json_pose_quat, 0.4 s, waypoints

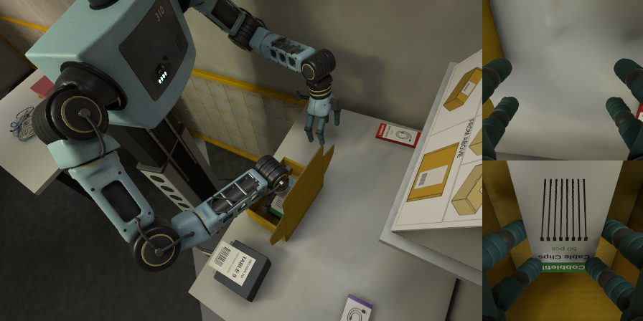R 373 -72 49, 7 23 -97, -94 34 1, 52, tips 18 -33 131, 19 36 131, -19 28 130, -19 -26 130. L 450 126 125, 12 -19 -97, 34 93 -14, 80, tips 19 48 131, 19 -48 131, -19 -47 131, -19 47 131. Base. Camera 515 -429 854, -34 46 -82, 93 29 -22
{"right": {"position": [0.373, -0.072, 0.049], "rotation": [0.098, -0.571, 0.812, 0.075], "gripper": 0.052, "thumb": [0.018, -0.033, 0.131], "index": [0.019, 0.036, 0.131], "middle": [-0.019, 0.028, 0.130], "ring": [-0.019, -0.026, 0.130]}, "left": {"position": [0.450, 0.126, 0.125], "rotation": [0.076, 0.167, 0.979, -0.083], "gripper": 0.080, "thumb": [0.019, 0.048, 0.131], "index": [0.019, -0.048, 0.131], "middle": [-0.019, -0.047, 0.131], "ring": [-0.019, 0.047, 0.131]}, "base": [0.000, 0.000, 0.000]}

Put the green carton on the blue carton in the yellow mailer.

{"right": {"position": [0.373, -0.073, 0.039], "rotation": [0.100, -0.568, 0.814, 0.071], "gripper": 0.063, "thumb": [0.018, -0.039, 0.131], "index": [0.019, 0.042, 0.131], "middle": [-0.019, 0.034, 0.130], "ring": [-0.019, -0.032, 0.130]}, "left": {"middle": [-0.019, -0.048, 0.131], "ring": [-0.019, 0.048, 0.131]}}
